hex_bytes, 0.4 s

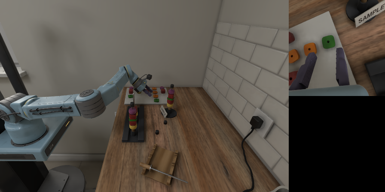R 36 432 770, 73 67 -12, -17 0 -99, 40. Camera 503, 0 50 87, 100 -1 0

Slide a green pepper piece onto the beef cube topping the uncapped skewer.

8367AC85C7EC80D805707
